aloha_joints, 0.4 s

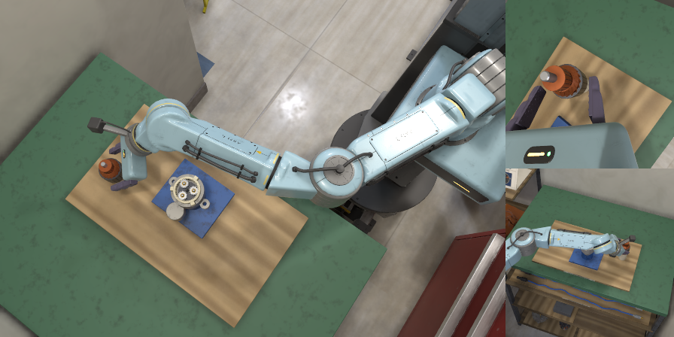R joints 17 84 -89 62 -49 -61 -26, 639 -565 107, 52 -54 -66, -72 -69 -1, 72. Torso joints 517. Base. Camera 660 -175 975, -19 -14 -97, -59 81 0
[0.288, 1.466, -1.551, 1.080, -0.850, -1.066, -0.449, 1.00, 0.517, 0.000, 0.000, 0.000]

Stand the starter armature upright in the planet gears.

[0.307, 1.490, -1.551, 1.013, -0.871, -1.032, -0.409, 1.00, 0.517, 0.000, 0.000, 0.000]
